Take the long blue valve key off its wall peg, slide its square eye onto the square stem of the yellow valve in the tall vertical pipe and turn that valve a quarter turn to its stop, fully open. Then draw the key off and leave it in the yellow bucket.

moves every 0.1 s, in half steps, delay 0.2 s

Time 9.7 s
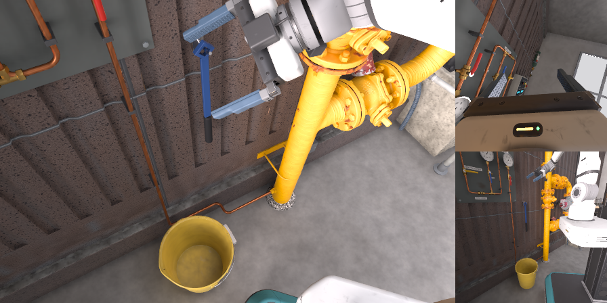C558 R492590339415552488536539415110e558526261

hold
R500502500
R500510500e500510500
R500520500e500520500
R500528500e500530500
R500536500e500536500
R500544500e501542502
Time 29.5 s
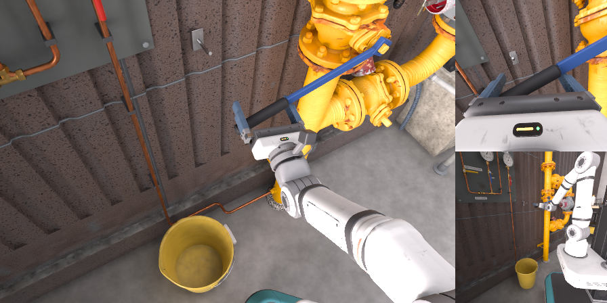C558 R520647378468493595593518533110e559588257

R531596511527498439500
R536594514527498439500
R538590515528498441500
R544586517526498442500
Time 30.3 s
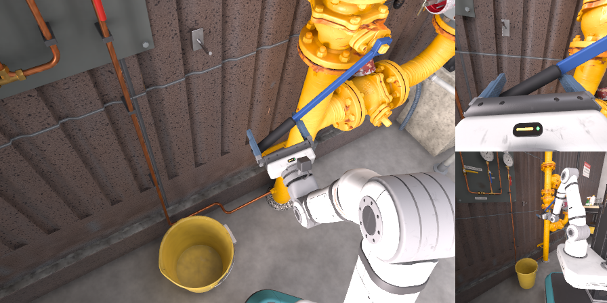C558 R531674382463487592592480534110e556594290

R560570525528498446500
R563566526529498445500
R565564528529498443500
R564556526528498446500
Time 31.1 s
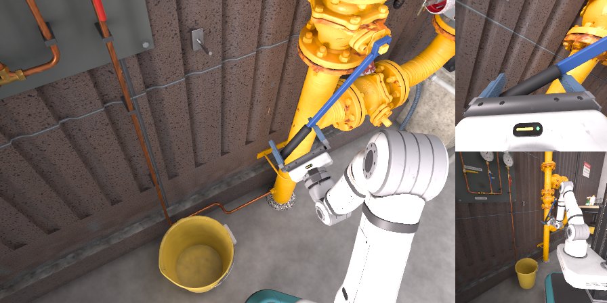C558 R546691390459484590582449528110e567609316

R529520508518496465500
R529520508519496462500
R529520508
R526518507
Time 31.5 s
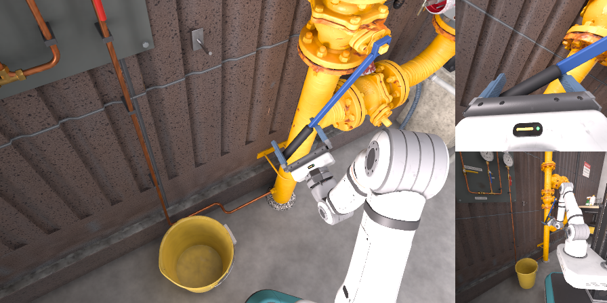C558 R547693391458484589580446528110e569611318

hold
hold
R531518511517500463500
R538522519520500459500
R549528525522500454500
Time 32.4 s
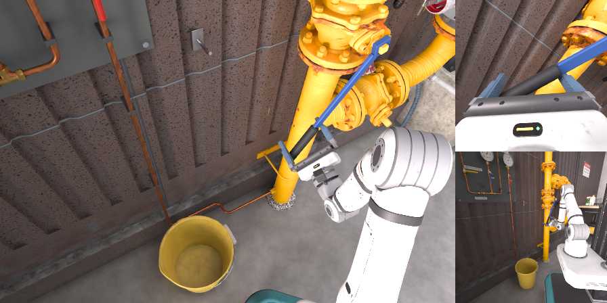C558 R552696394458484589575439525110e573614321

R586528543532498440500
R592524545533498437500
R592520545533500437500
R594514546532500435500
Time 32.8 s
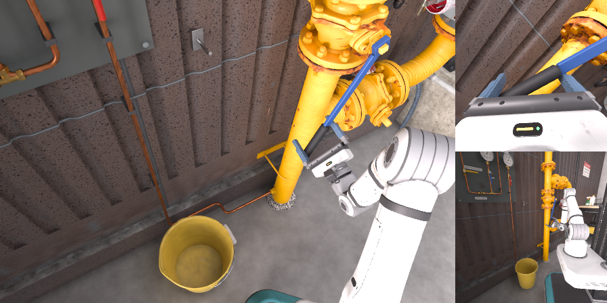C558 R564702400454483587563425519110e583621325

R594508546534500434500
R596504545534500434500
R596498545534500434500
R593494542534500434500
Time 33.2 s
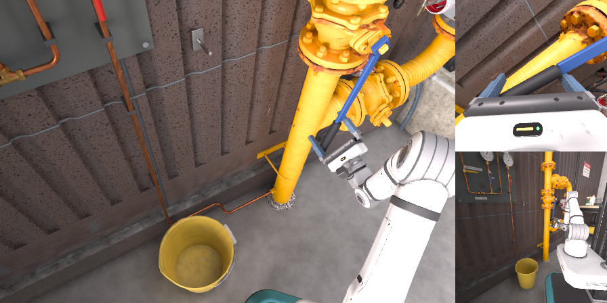C558 R575705406452483586552415512110e591627327

R590490541533500437500
R582486536532500440500
R573484531529500443500
R563484526528502446500
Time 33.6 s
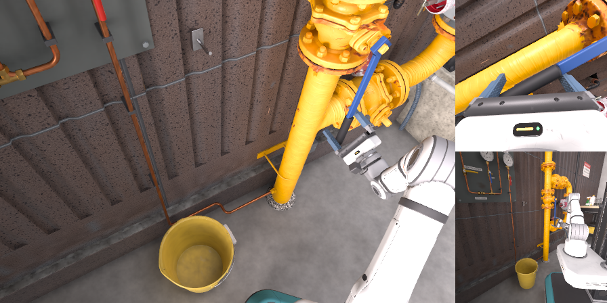C558 R587706413448483584537407505110e598631328

R556484521526502448500
R549484519
R545484516
R543484515524500453500
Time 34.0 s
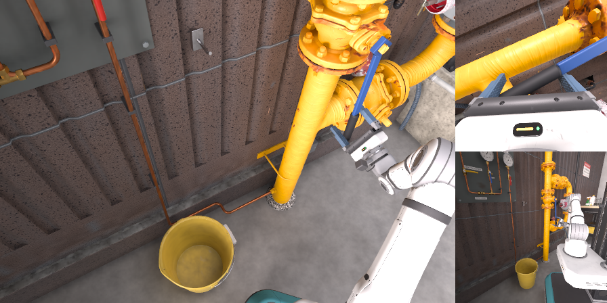C558 R591705415447484583532405501110e601633327

R543484515
hold
R540486514522502454500
hold
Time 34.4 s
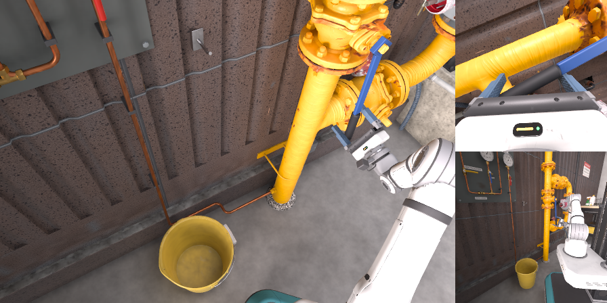C558 R592705416447484583531405501110e601633327

hold
R539486512523502456500
R540486514525504455500
hold
R540486514
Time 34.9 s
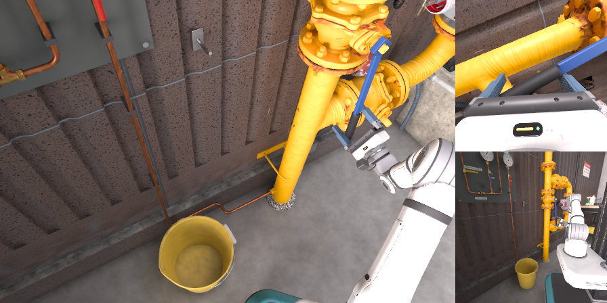C558 R592705416447484583531405501110e601633327

R540486514524500453500
hold
R540486514
hold
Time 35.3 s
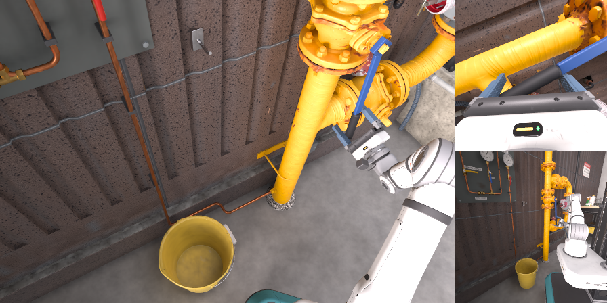C558 R592705416448484584530405500110e601633327

hold
R532488511518498465500
R526490507512496476500
R519492505504492488500
R511494500497492499500
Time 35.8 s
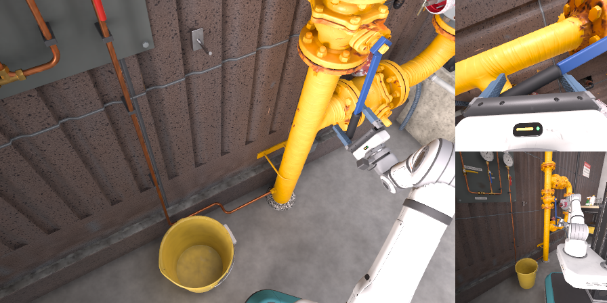C558 R593705416447484583530405500110e601633327

R505492496490492508500
R497490493484494513500
R491482495478500515500
R494470496472508516500
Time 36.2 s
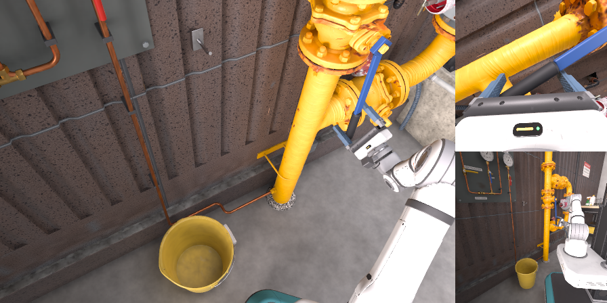C558 R593705416445484582537408507110e602633327

R498464494469510515500
R498464494467510515460
R498464496467510515460
R496464495467512515460
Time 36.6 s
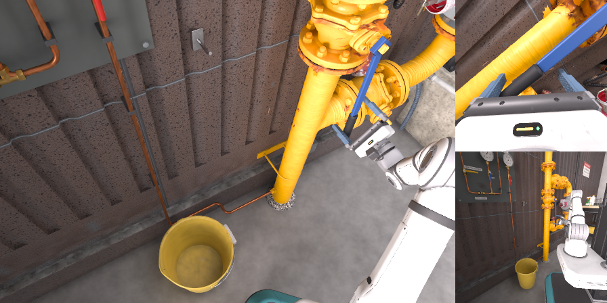C558 R592699415449494586549416523110e598623321

R496464495467512515460
R496466495468510517460
R498466494468510517460
R497466493468512517500
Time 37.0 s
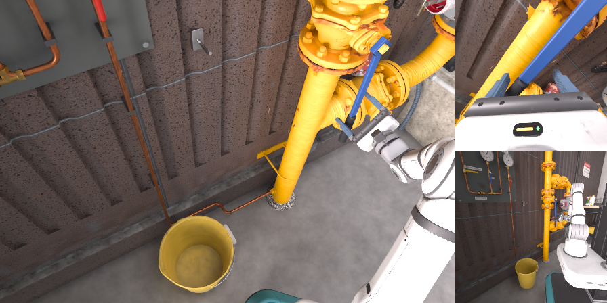C558 R592693414455508589559428536092e591612311

R497464493468512517500
R497464493468510517500
R495464493468510517500
R494464491467510515500
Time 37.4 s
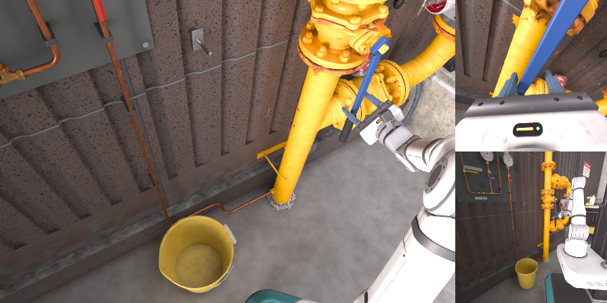C558 R591685412461526588572448547052e584603302

R495464493468512517500
R497464493468512517500
R494466491468510517500
R494466491470510516500
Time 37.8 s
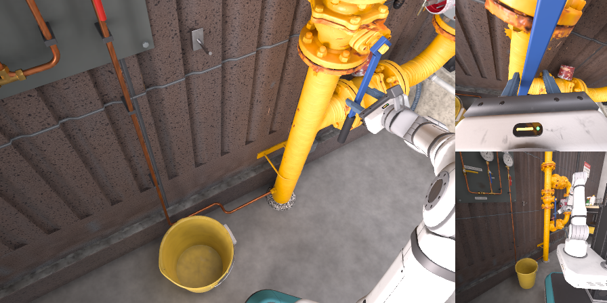C558 R590678411463540584579466551048e579598294

R495474493476508514500
R496480495482506509500
R497490499490504506500
hold
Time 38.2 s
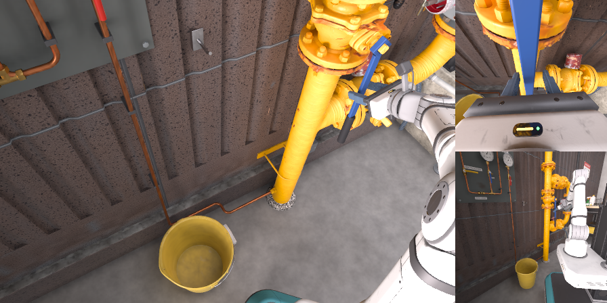C558 R589671409464555575586489549048e576595289

hold
hold
R502500499500500500460
R502500499500500500460
R500500500500500500460
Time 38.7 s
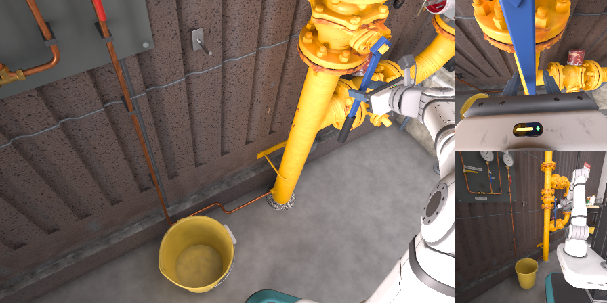C558 R589669409464557573587493548048e575595289

R498500501500500500460
hold
hold
hold
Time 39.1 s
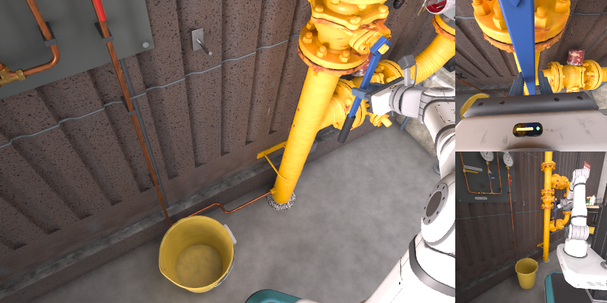C558 R589669409464557573587493548028e575595289

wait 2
R502496499
R500494500
R500494500
hold
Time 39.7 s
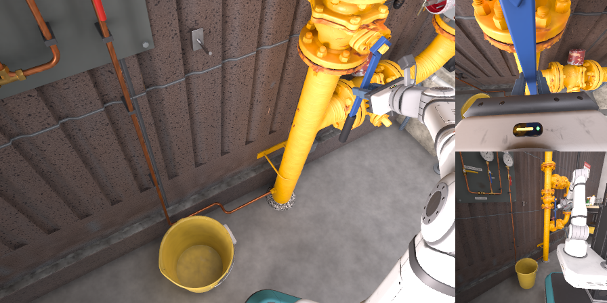C558 R589669409464558573587494549022e575595289

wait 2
R501494497
R502494495
R505494491
R507496486
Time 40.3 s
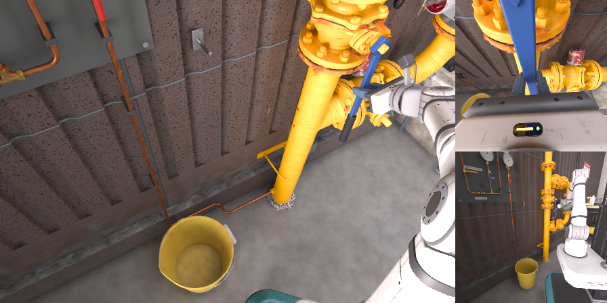C558 R589669409464558573587494548022e575595289

R509496479
R511494474
R513494473
R513496478
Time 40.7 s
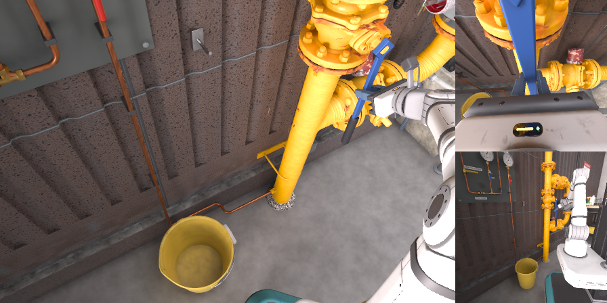C558 R590669407464558573587493548022e575595287

R508496484
R505492491
hold
R499494498
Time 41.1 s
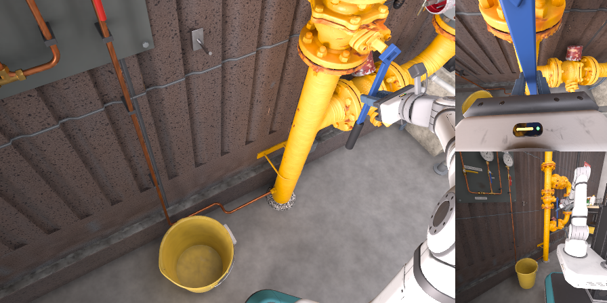C558 R593669402464558573587494548022e575594284

hold
R501496493
R507496469500498500500
R505498444499496498500
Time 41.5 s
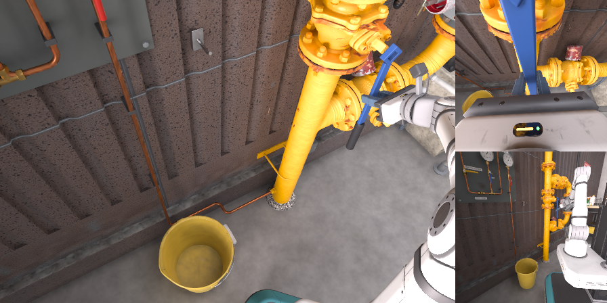C558 R593668402464558573587494548022e575593284

R468502433498492496500
R425504438498486496500
R397508449497484497500
R392512457497482497500
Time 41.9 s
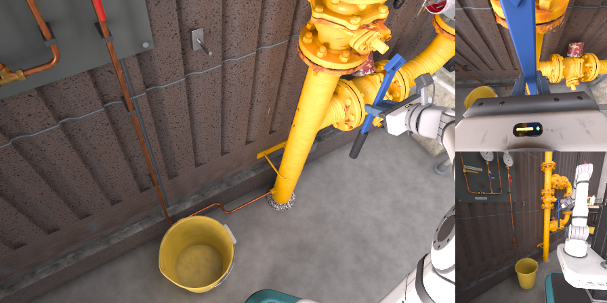C558 R592669392462559572586493551022e573591278

R389516461498482494500
R389518461498482494500
R389520461496480495500
R392524462496480495500
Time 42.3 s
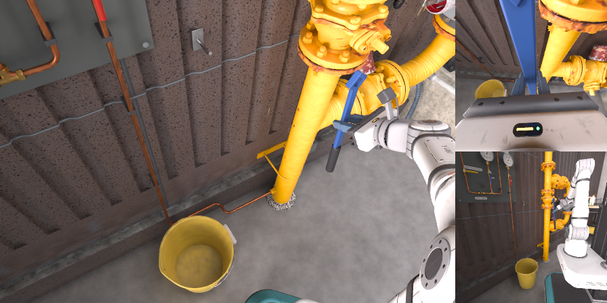C558 R570672383456561566579491561022e565589269

R394526461496480495500
R394530461496480495500
R396534462496480495500
R396538462498478494500
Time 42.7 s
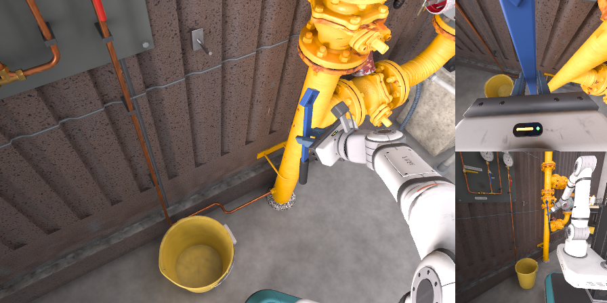C558 R546677374450565557569490572022e561588263

R399542463496478495500
R401548464496478495500
R403552464495478493500
R406558465495478493500
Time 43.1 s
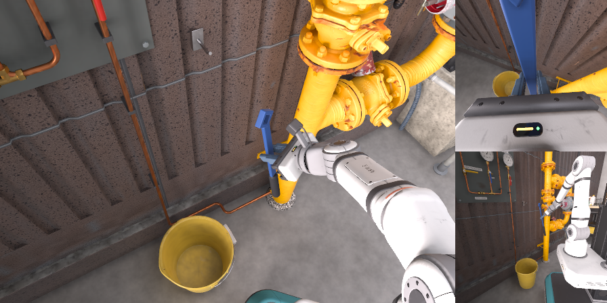C558 R524686366445568548557489581022e559588264

R408562466495478493500
R411566467495478493500
R416572467495476493500
R420576468495476493500
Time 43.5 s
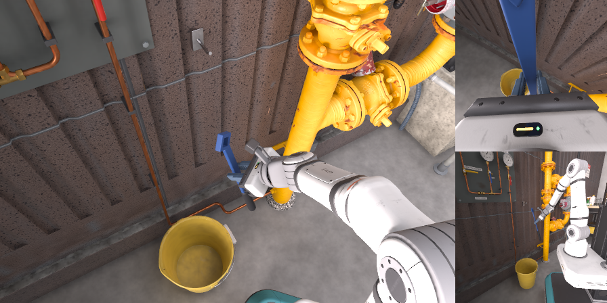C558 R504698359442572537543489590022e555590273

R425582470495478493500
R428584471495478493500
R433588473495476493500
R438592475495476493500
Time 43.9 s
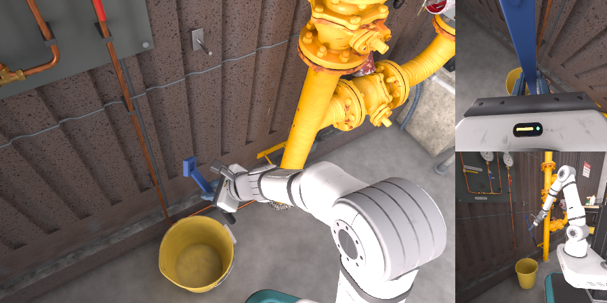C558 R487715352440576525527490596022e545594287

R443596478495478493500
R448600478495478493500
R453602480495478493500
R458604482495478493500
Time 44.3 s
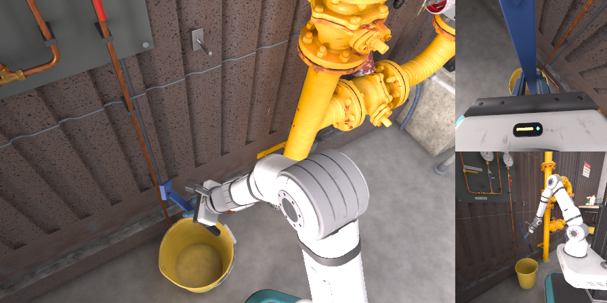C558 R474735347441579512510492599022e531605303

R465606482497478493500
R470606484497478493500
R472608485495480493500
R476608488495480493500
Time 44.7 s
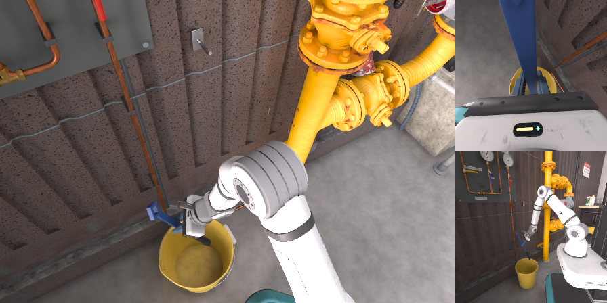C558 R464757343443582501494495600022e517621316

R480608489497480493500
R485604491498482494500
R493584494496486495500
R497558497498490496500
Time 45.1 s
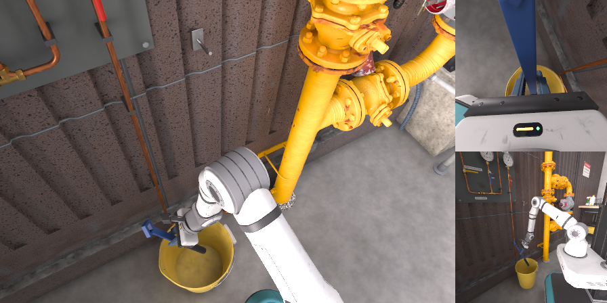C558 R459778340447584491480498598022e506641325

R499528498
hold
hold
R503494501499500498500
